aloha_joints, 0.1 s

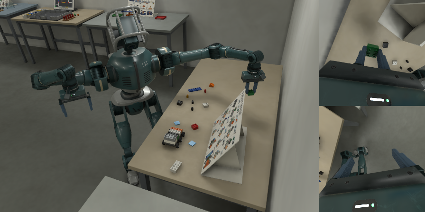R joints 139 69 -109 104 -66 112 -143, 370 -361 306, 0 0 -100, 0 -100 0, 110. L joints 115 67 -105 60 94 -101 -28, 468 566 208, 0 1 -100, -34 -94 -1, 30. Torso joints 305. Base. Camera 1444 -289 996, -78 25 -58, 35 93 -7
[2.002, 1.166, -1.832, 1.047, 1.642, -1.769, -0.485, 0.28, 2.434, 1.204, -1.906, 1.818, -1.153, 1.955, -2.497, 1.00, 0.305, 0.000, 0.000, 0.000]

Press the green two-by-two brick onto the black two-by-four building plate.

[2.020, 1.301, -1.801, 1.374, 1.653, -1.790, -0.308, 0.00, 2.434, 1.204, -1.906, 1.818, -1.153, 1.955, -2.497, 1.00, 0.305, 0.000, 0.000, 0.000]
